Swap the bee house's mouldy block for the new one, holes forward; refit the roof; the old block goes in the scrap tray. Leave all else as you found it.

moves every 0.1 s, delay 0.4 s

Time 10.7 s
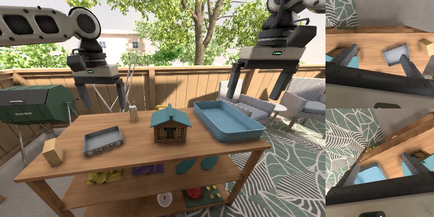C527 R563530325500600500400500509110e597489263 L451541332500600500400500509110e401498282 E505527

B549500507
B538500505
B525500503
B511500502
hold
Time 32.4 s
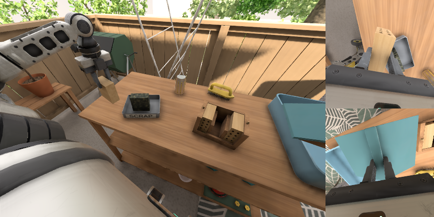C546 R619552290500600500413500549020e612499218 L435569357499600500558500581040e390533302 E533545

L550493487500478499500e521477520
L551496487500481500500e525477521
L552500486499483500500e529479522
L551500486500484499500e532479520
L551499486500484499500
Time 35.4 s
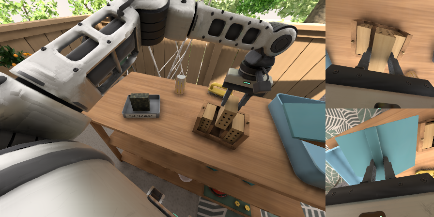C546 R619552290500600500413500549020e612498218 L562573323500600500413500549040e490507322 E533545

L500504501
L500507500
L499508500
L500505500
hold
hold
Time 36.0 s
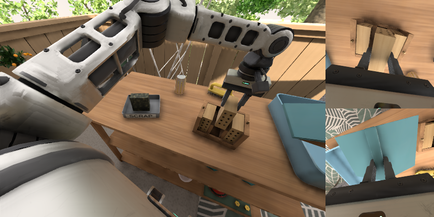C546 R619552290500600500413500549020e612498218 L562574324500600499413500549040e491508323 E533545

hold
L500506500
L500514501
L500520502e504507500
L501521503
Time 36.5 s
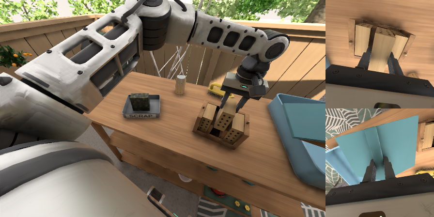C546 R619552290500600500413500549020e612499218 L562577324500600499413500549040e491510323 E533545

L501518502
L500514501501500500500
L500512500
L500511500
L500510500
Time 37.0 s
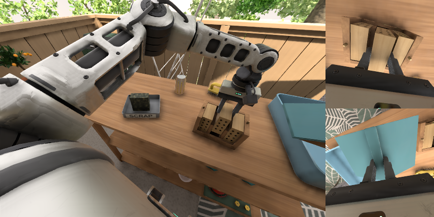C546 R620552290500600500413500549020e612498218 L563585325500600499413500549040e492513323 E533545

L499509500
L499506500
L500501500
hold
hold
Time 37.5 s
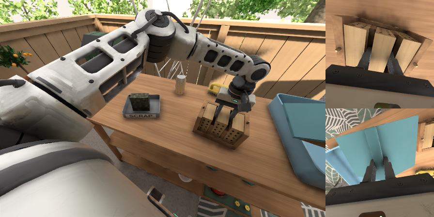C546 R620552290500600500413500549020e612498218 L563592325500600500413500549040e493517323 E533545

L500501500500500500510
L500501500500500500507
hold
hold
L499495499
L499486499
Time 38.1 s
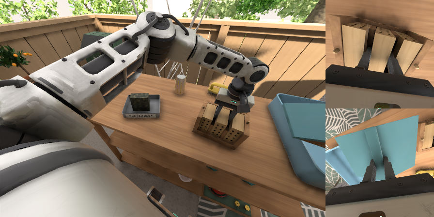C546 R620552290500600500413500549020e612498218 L563593326500600500413500549040e494518324 E533545

L500476500
L500466500e497481497
R496498502 L495461503e493477498
R488499507 L486459509
R477500514 L475468516
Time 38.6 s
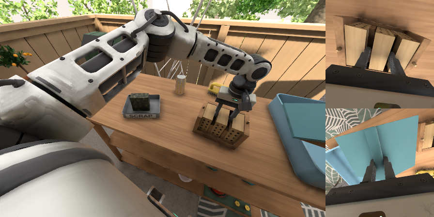C546 R620552290500600500413500549020e612498218 L563589325500600500413500549047e493517324 E533545

R467500521 L464481523
R461501525 L458492527
R457501527 L456495528e458494512
R456501527 L456495528e459494509
R456500527 L456495528e460496507
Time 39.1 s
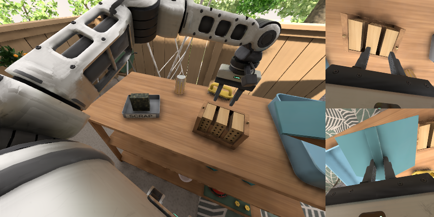C546 R613552294500600500413500549020e611498221 L555571330500600500413500549047e486506325 E533545

R456500528 L457496528
R456501528e475496532 L459495526
R456502528e473498532 L466496521
R457501527e472501531 L476497515
R460507524e474505528 L486498509
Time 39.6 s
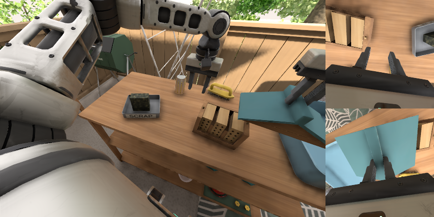C546 R590554309500600500413500549020e604496236 L532568346500600500413500549047e464504331 E533545

R468517520e479509524
R479522513e487510517
R490521506
R497513502
R500505500 L500500500
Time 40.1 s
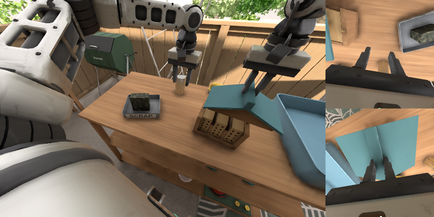C546 R567557323500600500413500549020e590496253 L518566354500600500413500549047e450505332 E533545

hold
hold
hold
hold
R500502499
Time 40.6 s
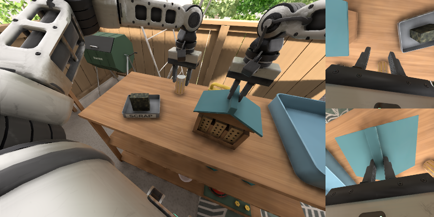C546 R563565326500600500413500549020e586500258 L518566354500600500413500549047e450505332 E533545

R500506499
R501508500500499499500
R500507500
R499507500500500500500
R500507500
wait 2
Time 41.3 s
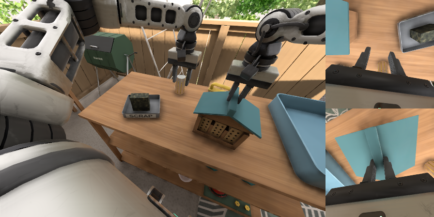C546 R563567326501600500413500549020e587501258 L518566354500600500413500549047e450505332 E533545

hold
R500501500500500500540
hold
hold
hold
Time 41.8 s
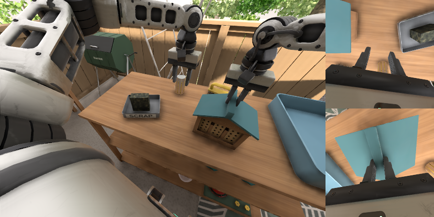C546 R563570326500600501413500549020e587502259 L518566354500600500413500549047e450505332 E533545

R500496499
R500489500
R500478498
R499468495
R498466485
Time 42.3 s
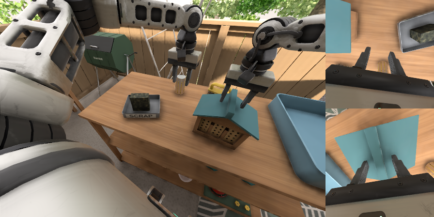C546 R563570326500600501413500549060e587502259 L518566354500600500413500549047e450505332 E533545

R496471472e508476477
R495478461
R494485455
R494489455
R494491458
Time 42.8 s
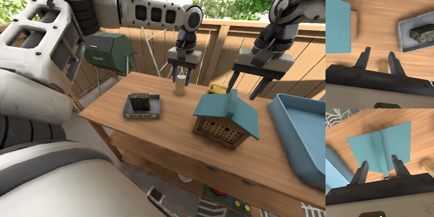C546 R563556321500600501413500549060e588496255 L518566354500600500413500549047e450505332 E533545

R495492466e509489475
R497495476
R498497486
R499499494
hold
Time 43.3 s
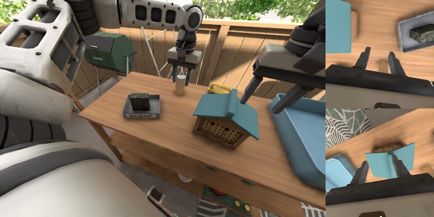C546 R560549299500600501413500549060e596487238 L518566354500600500413500549047e450505332 E533545

hold
hold
hold
hold
hold
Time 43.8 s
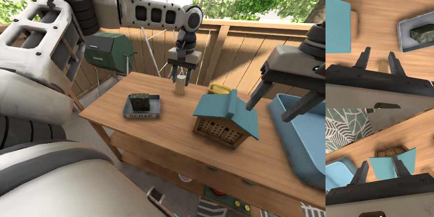C546 R559548293500600501413500549060e597485232 L518567354500600500413500549047e450505332 E533545

hold
hold
hold
hold
hold
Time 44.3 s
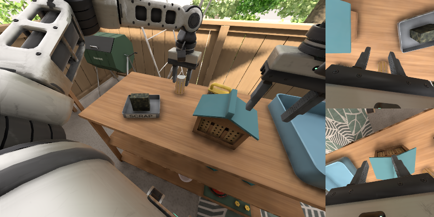C546 R559548293500600501413500549060e597485233 L518567354500600500413500549047e450505332 E533545

done
